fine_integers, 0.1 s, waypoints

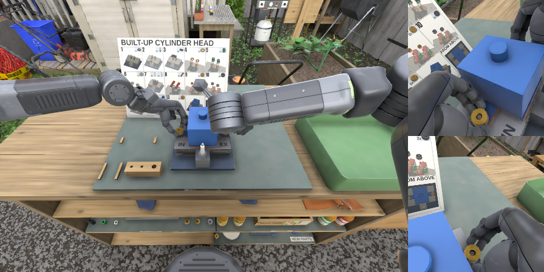R 461 -72 98, 27 21 -94, 64 -77 1, 20, tips 15 28 124, 24 63 125, 6 63 125, -10 42 57, -22 41 52. L 463 83 96, -21 -28 -94, -81 59 0, 20, tips 16 -28 125, 25 -63 125, 6 -64 125, -10 -41 57, -22 -40 52. Base. Head 0 45. Camera 75 1 489, 68 0 -74, 0 -100 0
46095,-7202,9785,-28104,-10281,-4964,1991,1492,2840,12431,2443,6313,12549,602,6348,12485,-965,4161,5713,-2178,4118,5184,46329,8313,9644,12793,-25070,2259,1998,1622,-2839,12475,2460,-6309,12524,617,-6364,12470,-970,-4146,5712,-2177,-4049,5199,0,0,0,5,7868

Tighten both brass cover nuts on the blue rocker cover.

46136,-7345,9799,-26104,-13783,-4505,2389,1473,2644,12451,2443,6513,12549,602,6548,12485,-970,4128,5821,-2115,4052,5223,46184,8257,9535,16228,-23326,2795,2417,1618,-2652,12386,2460,-6509,12524,587,-6712,12471,-979,-4162,5830,-2156,-4054,5327,22,31,3,97,7867
